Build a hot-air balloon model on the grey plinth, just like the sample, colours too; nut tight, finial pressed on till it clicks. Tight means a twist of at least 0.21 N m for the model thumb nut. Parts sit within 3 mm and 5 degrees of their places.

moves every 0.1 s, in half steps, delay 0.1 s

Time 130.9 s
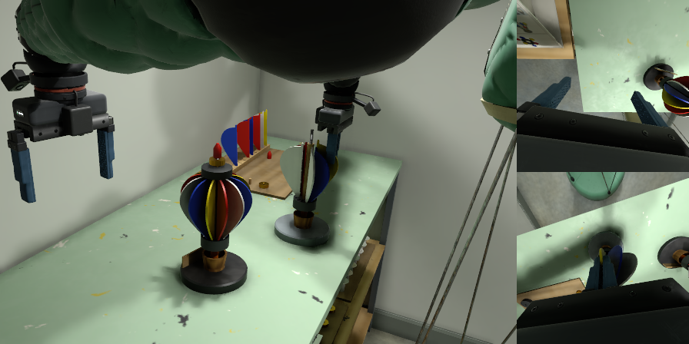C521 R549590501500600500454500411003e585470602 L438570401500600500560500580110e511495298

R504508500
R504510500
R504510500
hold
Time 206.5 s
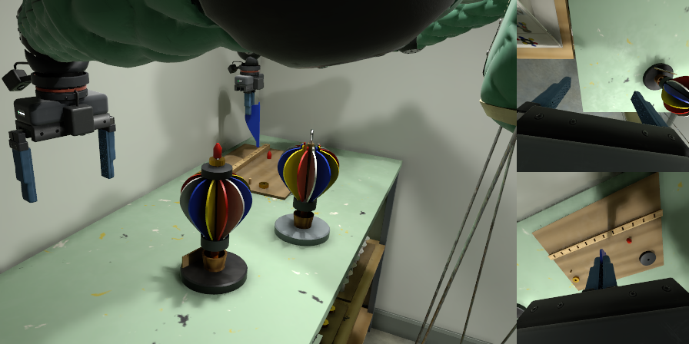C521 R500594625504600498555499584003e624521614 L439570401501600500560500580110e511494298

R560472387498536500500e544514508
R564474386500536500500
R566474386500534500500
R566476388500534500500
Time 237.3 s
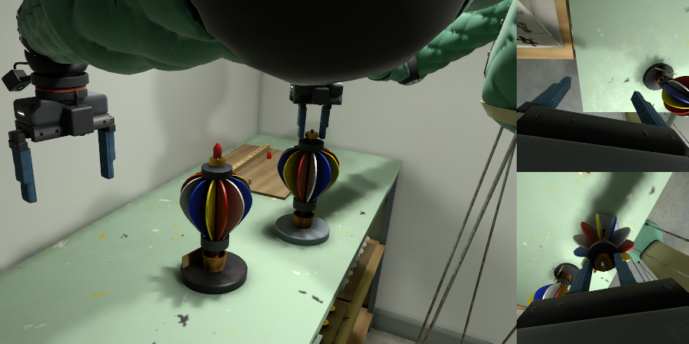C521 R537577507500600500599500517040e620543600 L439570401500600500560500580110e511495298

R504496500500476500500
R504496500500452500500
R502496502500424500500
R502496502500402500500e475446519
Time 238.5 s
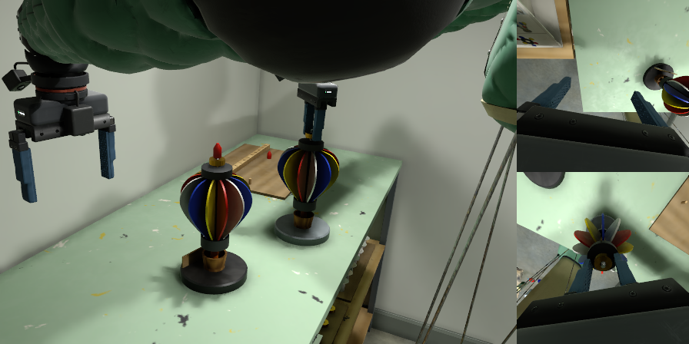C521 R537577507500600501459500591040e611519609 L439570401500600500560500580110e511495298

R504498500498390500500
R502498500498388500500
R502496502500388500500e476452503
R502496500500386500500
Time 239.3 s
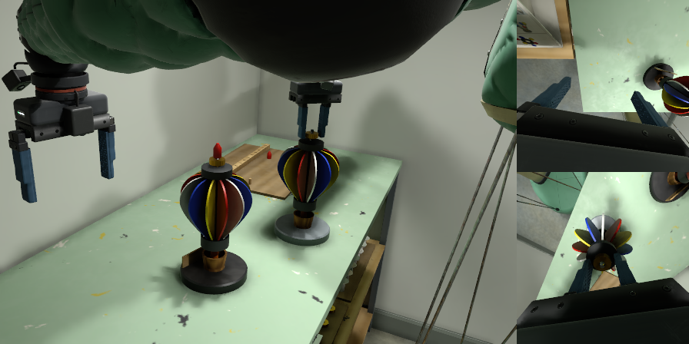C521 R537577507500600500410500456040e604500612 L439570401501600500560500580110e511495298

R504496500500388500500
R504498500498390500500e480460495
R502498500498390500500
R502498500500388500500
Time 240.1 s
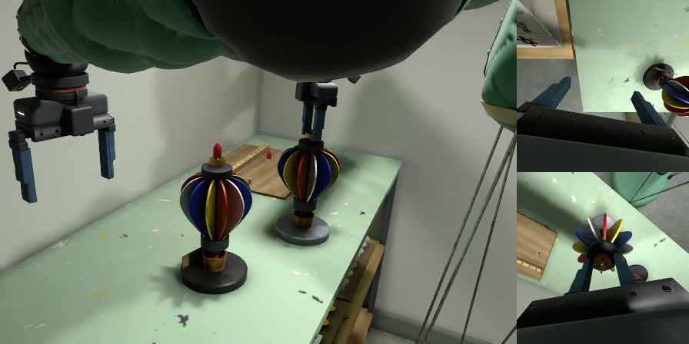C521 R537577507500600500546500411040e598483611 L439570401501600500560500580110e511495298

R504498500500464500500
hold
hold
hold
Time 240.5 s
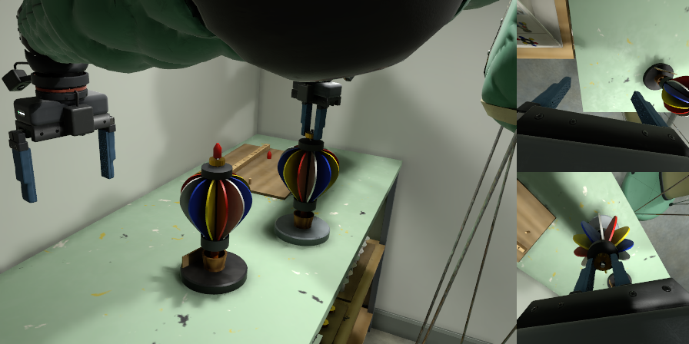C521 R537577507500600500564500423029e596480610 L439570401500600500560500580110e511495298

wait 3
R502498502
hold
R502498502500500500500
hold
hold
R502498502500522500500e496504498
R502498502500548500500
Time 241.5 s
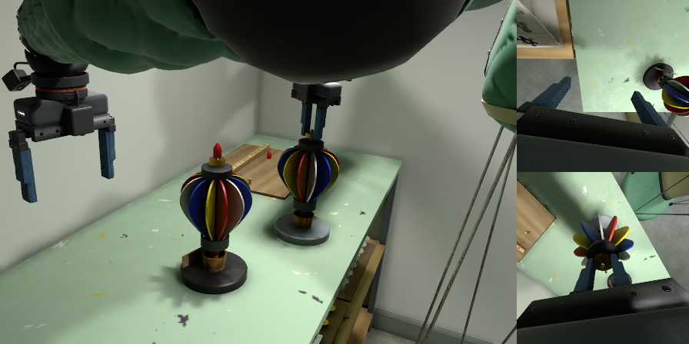C521 R537577507500600500560500420029e596480610 L439570401500600500560500580110e511495298

R502498502500578500500
R502498502500600500500
R502498502500612500500
R502498502500612500500e508538500
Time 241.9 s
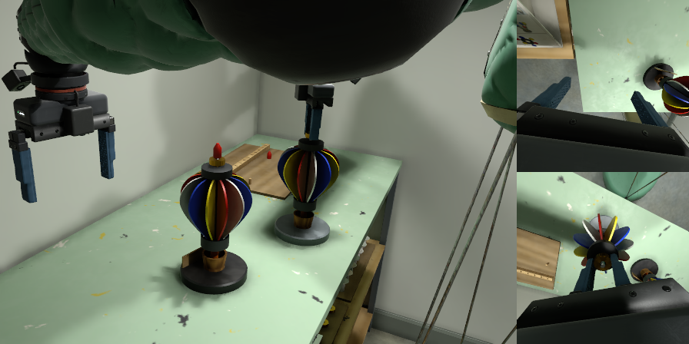C521 R537577507500600500509500400029e598484611 L439570401501600500560500580110e511495298

R504498502500612502500
R504498502500612502500
R504498502500610500500
R504498502500614500500
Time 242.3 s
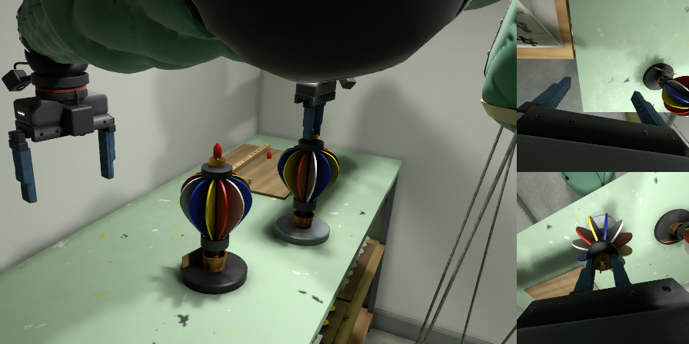C521 R537577507500600500427500431029e602495612 L439570401501600500560500580110e511495298

R504498502500612500500e510544495
R504498502500612500500
R504498500500612500500
R504498500500612500500e508542492
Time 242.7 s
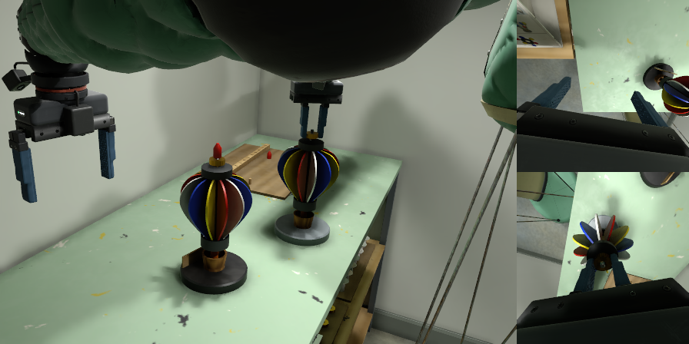C521 R537577507500600500400500494029e605502612 L439570401500600500560500580110e511495298

R504498500500614500500
R504498500500612500500
R504498500500612500500
R502498500500612500500
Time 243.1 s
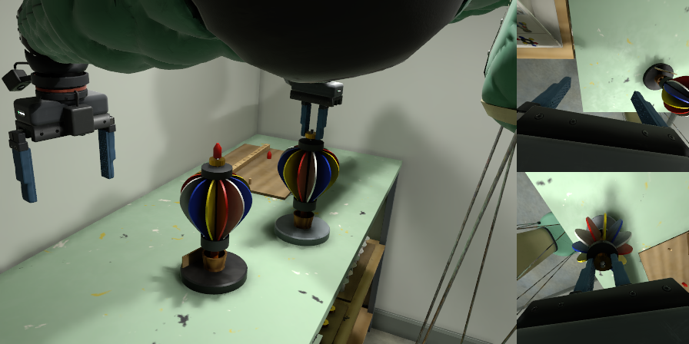C521 R537577507500600500427500569029e609511611 L439570401501600500560500580110e511495298

R502498500500612500500e509546485
R502498500500612500500
R502498500500610500500
R502498500500612502500
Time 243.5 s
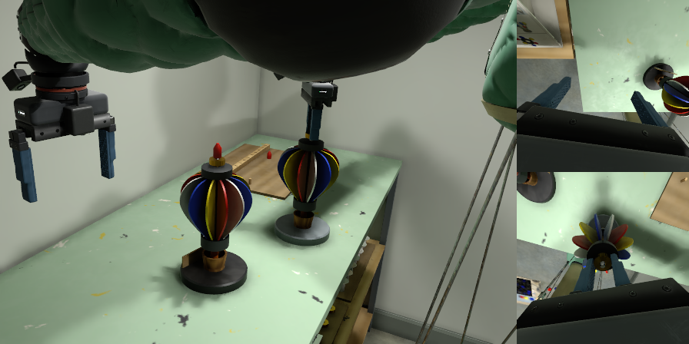C521 R537577507501600500498500600029e612521609 L439570401500600500560500580110e511495298

R502498500500612502500e511552479
R502498500500614500500
R502498500500612500500
R502498502502608500500e509550474
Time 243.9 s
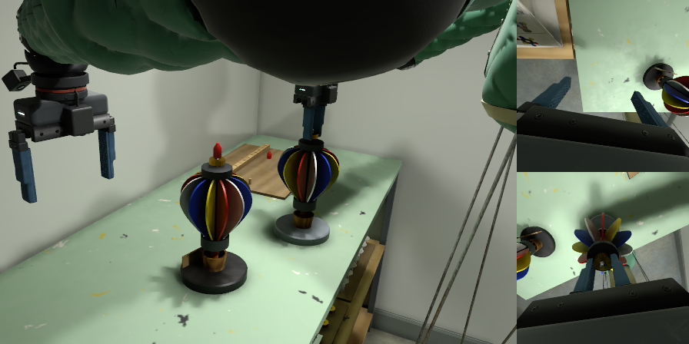C521 R537577507501600499571500570029e616532605 L439570401500600500560500580110e511495298

R502498502502592500500
R502498502502566500514
R502498502502534500511
hold
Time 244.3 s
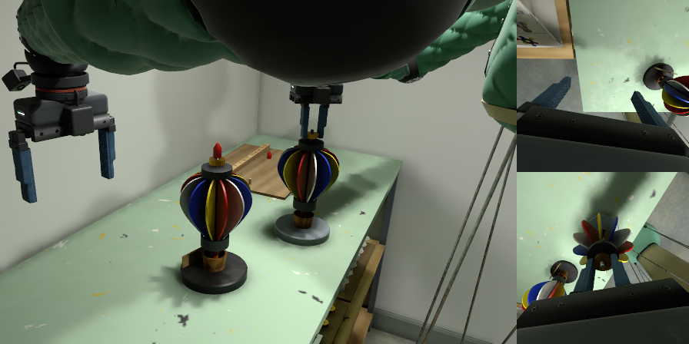C521 R537577507500600500598500518029e620542601 L439570401500600500560500580110e511495298

R502498502500502500500
hold
hold
R504498498502496500500
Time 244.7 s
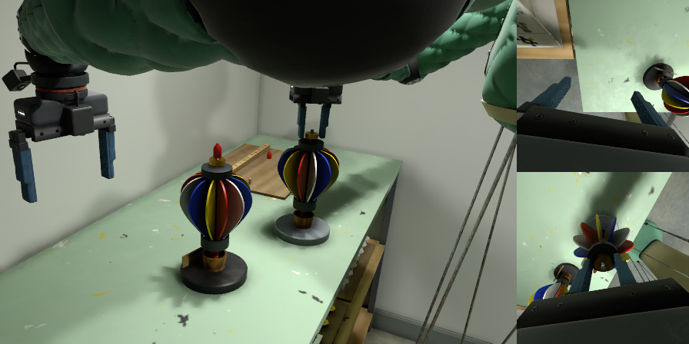C521 R537577507500600499599500517040e620542601 L439570401500600500560500580110e511495298

R504498498500478500500
R504496500500452500500
R504496502500424502500e479456517
R504498500500402502500
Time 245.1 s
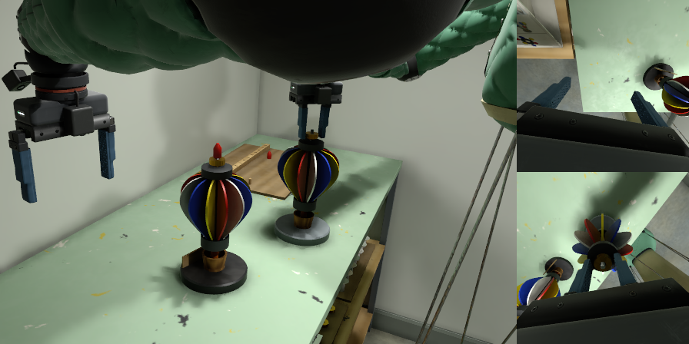C521 R537577507500600500588500547040e618537603 L439570401500600500560500580110e511495298

R504498502500392500500
R504496502500388498500
R502496502500390500500e473444515
R502496500500388500500
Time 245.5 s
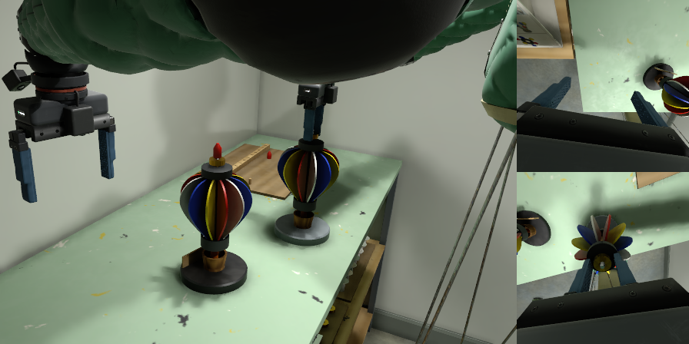C521 R537577507500600500538499593040e615529606 L439570401500600500560500580110e511495298

R504496502500388500500
R504498502500386500500
R504498502500386500500e476448509
R502496502500388500500
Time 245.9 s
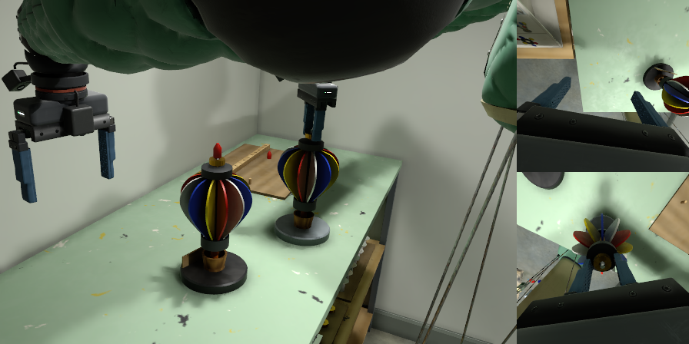C521 R537577507500600501459499591040e611519609 L439570401501600500560500580110e511495298

R502496500500388498500
R502498500500388498500
R502498500500390500500e478456503
R504496500498388500500
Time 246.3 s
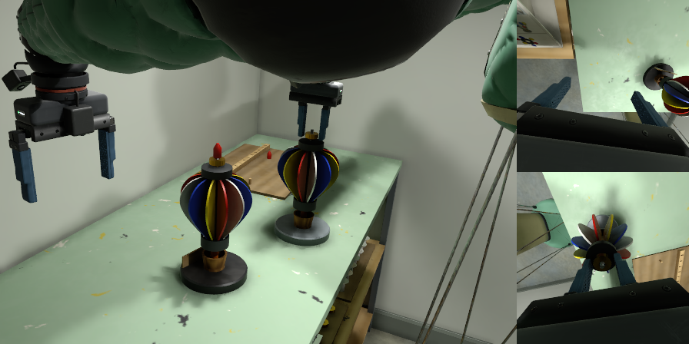C521 R537577507500600501406500534040e607508611 L439570401501600500560500580110e511495298

R502496500498390500500
R502496500500388500500e476458497
R502498500500388500500
R502496500500390500500
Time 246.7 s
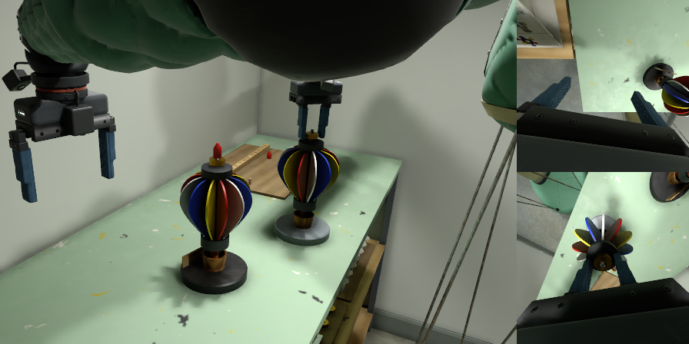C521 R537577507500600500410500456040e604499612 L439570401500600500560500580110e511495298

R502498502500386500500e478456497
R504496500500388500500
R504496500500388500500
R504496498498386500500
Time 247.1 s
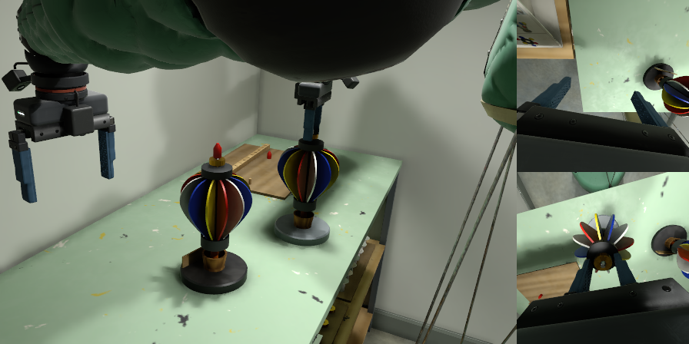C521 R537577507500600500479500402040e599488611 L439570401501600500560500580110e511495298

R502498500498386500500e480460493
R502496500500390502500
R504498500500412500500
R504498500500436500460
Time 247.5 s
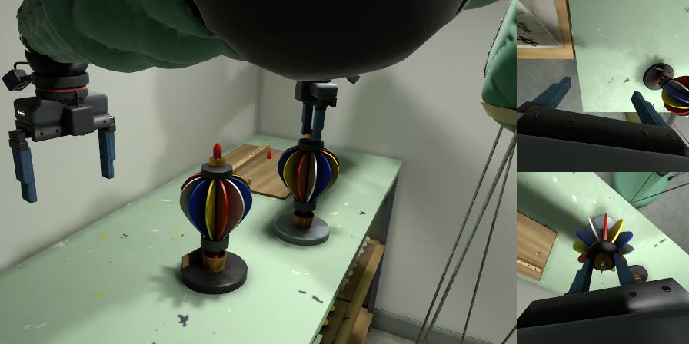C521 R537577507500600500546500411040e597481611 L439570401500600500560500580110e511495298

R504498500500464500500
hold
hold
hold
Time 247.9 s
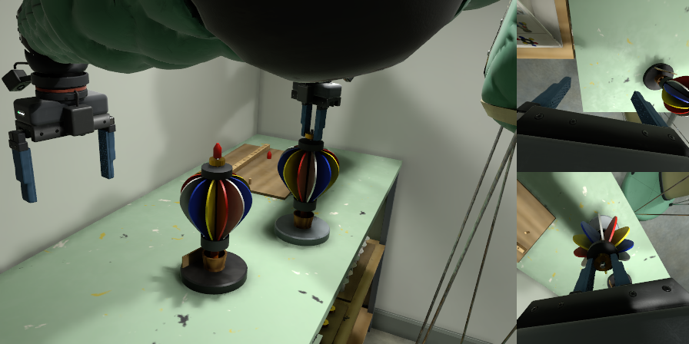C521 R537577507500600500564500424029e596479610 L439570401501600500560500580110e511495298

hold
R502496502500522500500
R502496502500548500500
R502496502500578500500
R502496502500600500500
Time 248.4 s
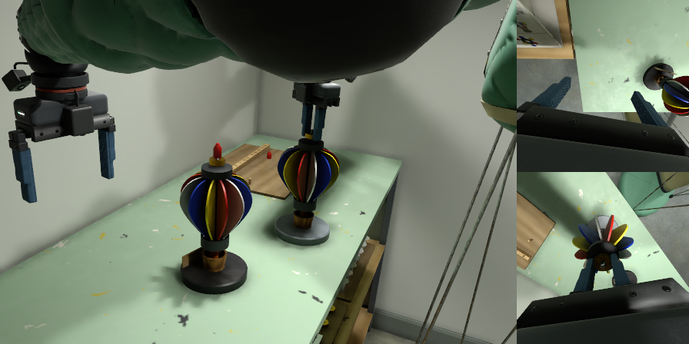C521 R537577507500600500552500414029e597481610 L439570401501600500560500580110e511495298

R502496502500610500500e508540500
R502496502500612502500
R502496502500614502500
R502498502500610500500e510540499
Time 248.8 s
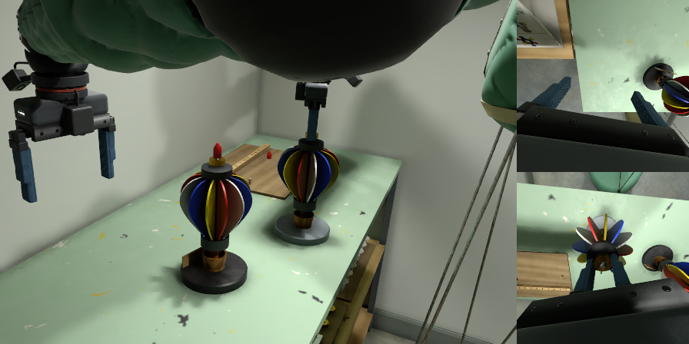C521 R537577507500600500479500402029e600488611 L439570401500600500560500580110e511495298

R502498502500612500500
R504498502500612500500
R504496502500614502500
R504496502500610500500e510540495
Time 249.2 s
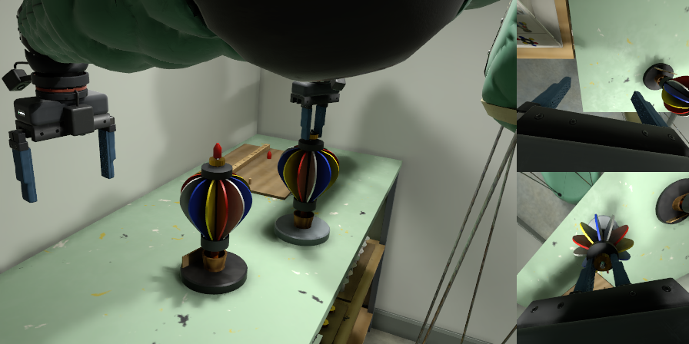C521 R537577507500600500415500448029e603497612 L439570401500600500560500580110e511495298

R504496502500612500500
R504498502502610500500
R504498500502612500500
R504498500500612500500e507544490
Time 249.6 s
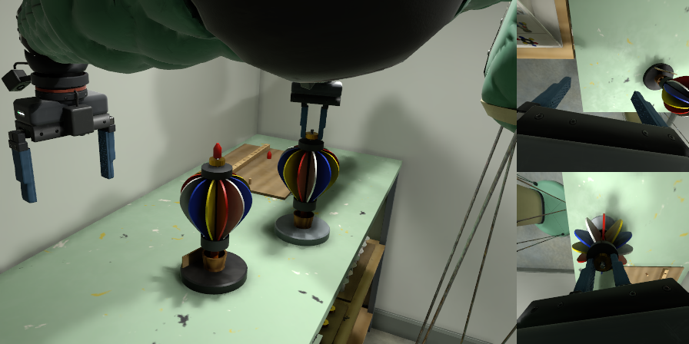C521 R537577507500600500403500525029e607506612 L439570401501600500560500580110e511495298

R504498500500612500500
R504498500500612500500
R504498500500612500500
R502498500500612500500
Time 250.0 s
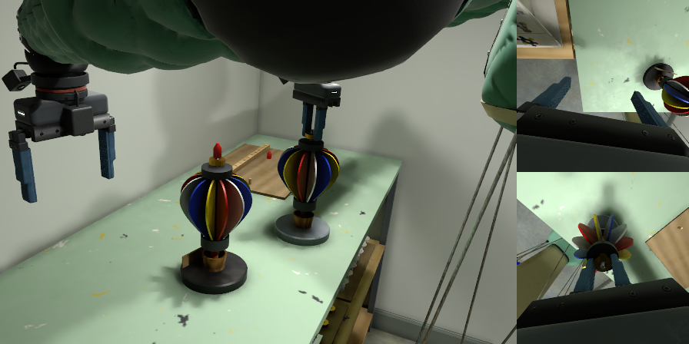C521 R537577507500600500460500592029e611519609 L439570401501600500560500580110e511495298

R502498500500612500500e509546483
R502498500500612500500
R502498500500610500500
R502498500500612502500
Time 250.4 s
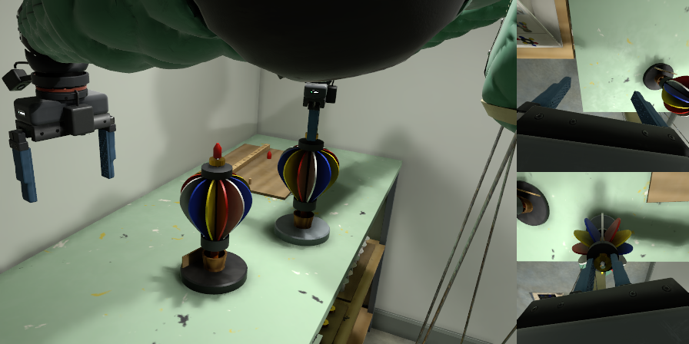C521 R537577507501600500529500596029e614526607 L439570401500600500560500580110e511495298

R502498500500612502500e513552477
R502498500500610502500
R502498502500590500500
R502498502500566500515
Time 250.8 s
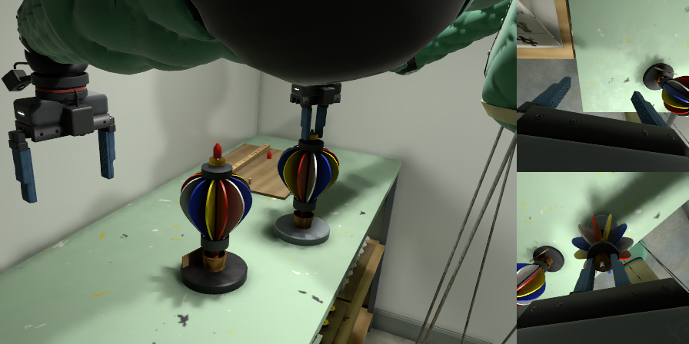C521 R537577507500600500588500547029e618537603 L439570401501600500560500580110e511495298

R502498502500536500511
hold
hold
hold
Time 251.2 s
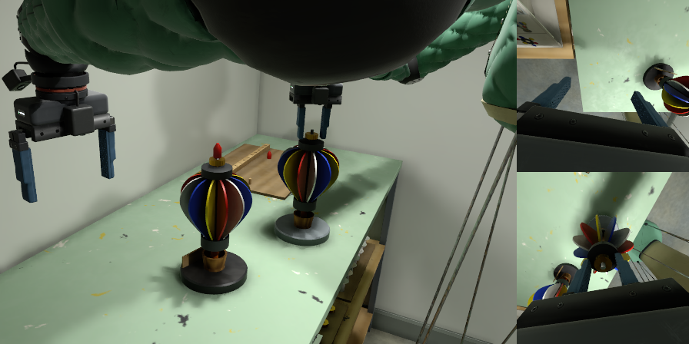C521 R537577507501600500599499517041e620542601 L439570401500600500560500580110e511495298

R504496498
R504496498500496502500
R504496500500478502500
R504498502500454500500e483470511
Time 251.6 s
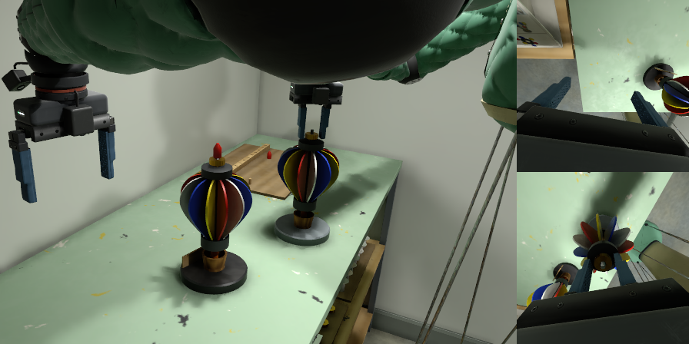C521 R537577507500600500597500523040e619541601 L439570401500600500560500580110e511495298

R504498502500424500500
R502498502500400500500
R504498500500390500500
R504496500500388500500e473442517
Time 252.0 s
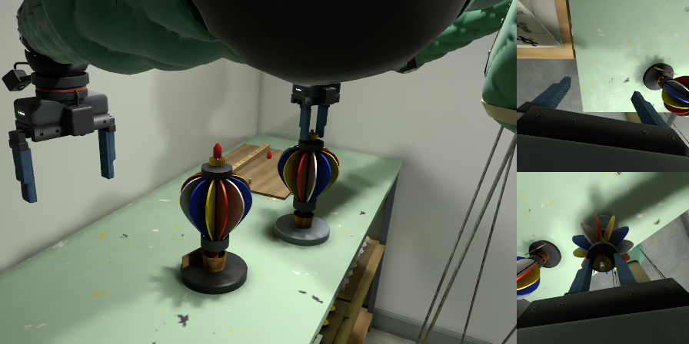C521 R537577507500600500571500571040e617534604 L439570401500600500560500580110e511495298

R504496500500388500500
R502496502500388500500
R504498502500390500500
R502496502500388500500e475448511
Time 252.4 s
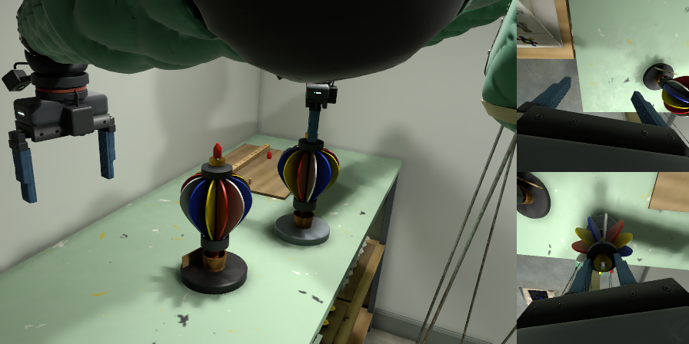C521 R537577507500600500488500599040e612521609 L439570401501600500560500580110e511495298

R504496502500388500500
R502496502500386500500
R504498500500388498500
R502498500500390500500e474454501
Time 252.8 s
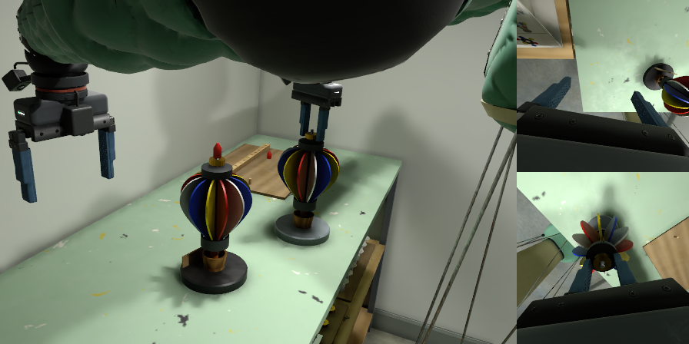C521 R537577507500600500427500568040e609513611 L439570401501600500560500580110e511495298

R502496500500388500500
R502496502500388500500
R502498500500390500500
R502496500500390500500e476456497
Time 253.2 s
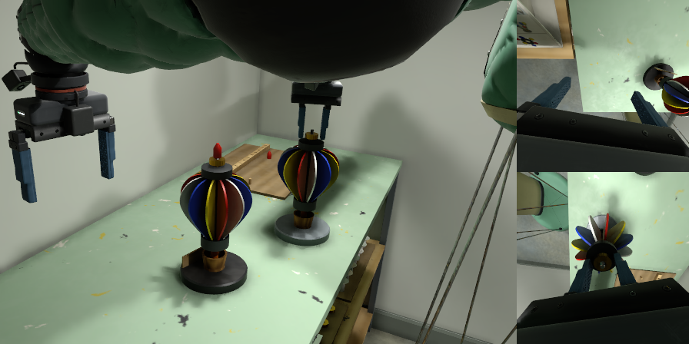C521 R537577508500600500400500495040e605503612 L439570401501600500560500580110e511495298

R504496500500388500500
R502496500500390500500
R502498500500386500500
R502498500500386500500
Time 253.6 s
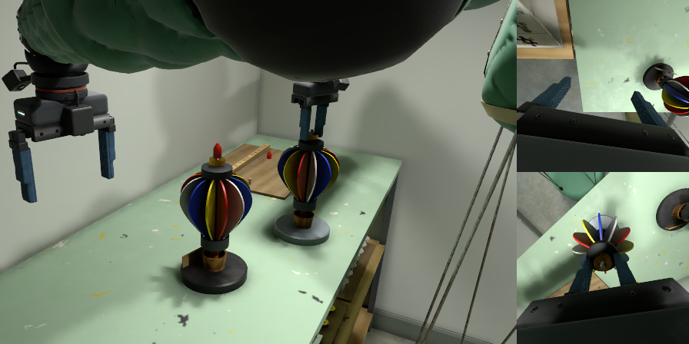C521 R537577507500600500443500418040e601492612 L439570401500600500560500580110e511495298

R504498500500388500500e475458491
R504496500500390500500
R504496500498388500500
R504496500500392500500
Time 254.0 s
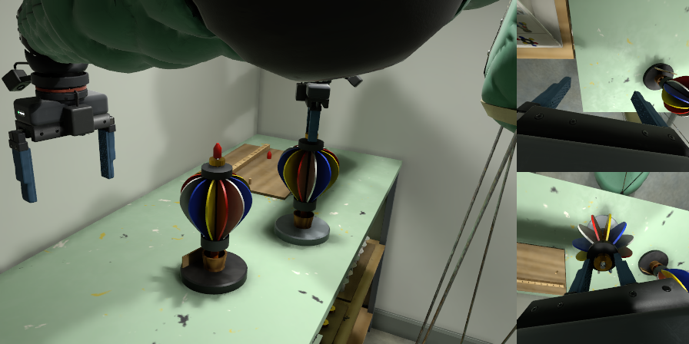C521 R537577507500600500510500400040e598485611 L439570401501600500560500580110e511495298

R504498500500412500500
R502498500500436500460
R502498500500464500500
hold
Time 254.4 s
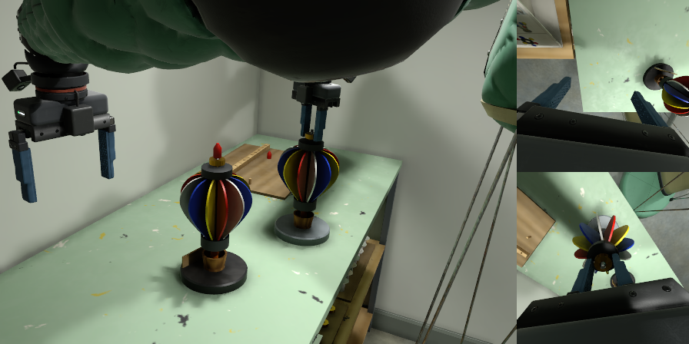C521 R537577507500600500563500422029e596480610 L439570401500600500560500580110e511495298

hold
hold
hold
R502496502500524500500
R502496502500550500500e500512500
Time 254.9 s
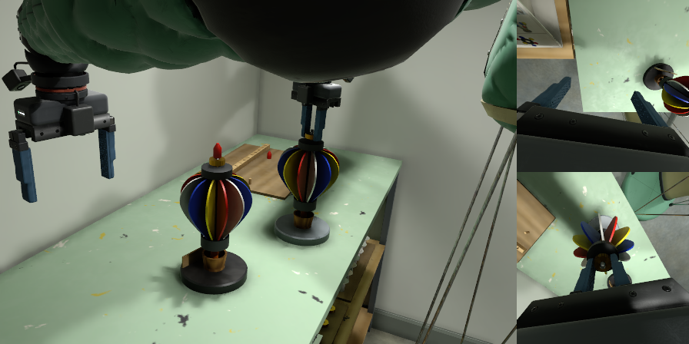C521 R537578507500600500560500420028e596480610 L439570401500600500560500580110e511495298

R502496502500578500500
R502496502500600500500
R502496502500610500500
R502496502500612502500
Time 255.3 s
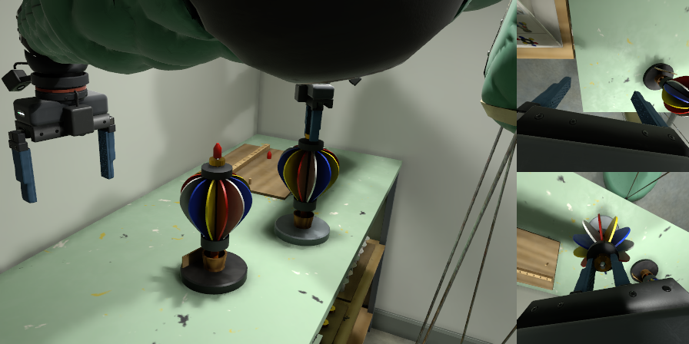C521 R537578507500600500510500400028e598483611 L439570401501600500560500580110e511495298

R502496502500614502500
R502496502500612502500e510538499
R502496502500614500500
R502496502500614500500
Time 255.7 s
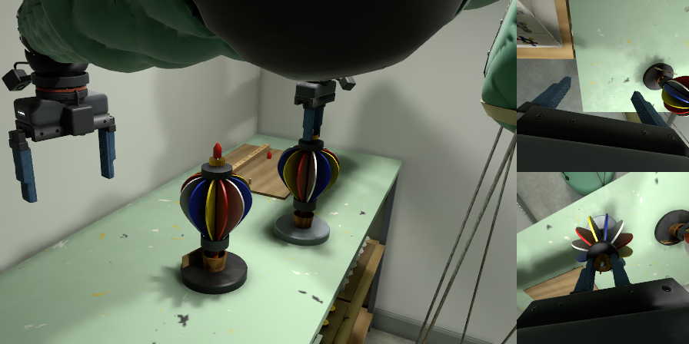C521 R537578507500600500435500424028e601492612 L439570401500600500560500580110e511495298

R504496502500612500500
R504496502500610502500
R504496502500612500500e510542493
R504496502500612500500
